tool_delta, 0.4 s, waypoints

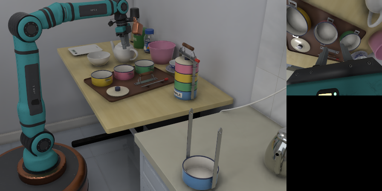R -104 581 1780, 15 99 -6, 34 0 94, 41. Base. Camera 753, 0 45 89, 100 1 0

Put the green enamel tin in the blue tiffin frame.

R473539590512484550483
